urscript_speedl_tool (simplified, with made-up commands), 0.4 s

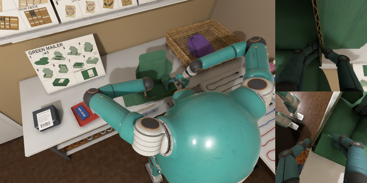R 247 878 609, -41 91 -9, -75 -28 60, 60, tips 0 -39 146, 12 37 146, -12 41 147. L 37 900 633, -11 87 47, -97 0 -23, 0, tips 0 6 145, 12 -8 146, -12 -7 145. Base. Camera 936, 1 83 56, 100 -2 0

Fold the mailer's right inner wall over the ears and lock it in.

right: speedl(in_tool([-0.016, -0.013, -0.010, 0.28, -0.03, -0.65]), a=5)
right: rq_move(137)
right: set_thumb([0.000, 0.000, 0.000])
right: set_index([0.000, 0.000, 0.000])
right: set_middle([0.000, -0.003, 0.000])
left: speedl(in_tool([0.000, 0.000, 0.000, 0.00, 0.00, 0.00]), a=5)
left: rq_move(255)
left: set_thumb([0.000, 0.000, 0.000])
left: set_index([0.000, 0.000, 0.000])
left: set_middle([0.000, 0.000, 0.000])
set_base([0.000, 0.000, 0.000])
